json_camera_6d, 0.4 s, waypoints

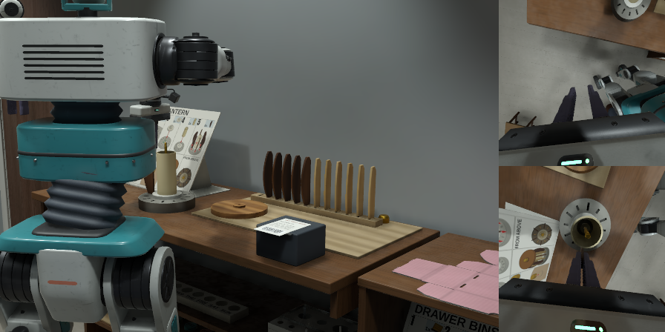R -300 -21 1896, -4 98 22, -55 16 -82, 5. L -613 -149 1660, 0 98 19, 92 8 -38, 30. Base. Camera 482, 0 -98 -19
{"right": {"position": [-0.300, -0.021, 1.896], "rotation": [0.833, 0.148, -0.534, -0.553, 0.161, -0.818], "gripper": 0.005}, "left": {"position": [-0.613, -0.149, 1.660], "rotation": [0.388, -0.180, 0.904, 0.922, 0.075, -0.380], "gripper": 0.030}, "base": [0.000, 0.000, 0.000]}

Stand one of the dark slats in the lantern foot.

{"right": {"position": [-0.299, -0.019, 1.896], "rotation": [0.833, 0.141, -0.535, -0.552, 0.161, -0.818], "gripper": 0.020}, "left": {"position": [-0.613, -0.149, 1.660], "rotation": [0.388, -0.179, 0.904, 0.922, 0.075, -0.380], "gripper": 0.030}, "base": [0.000, 0.000, 0.000]}
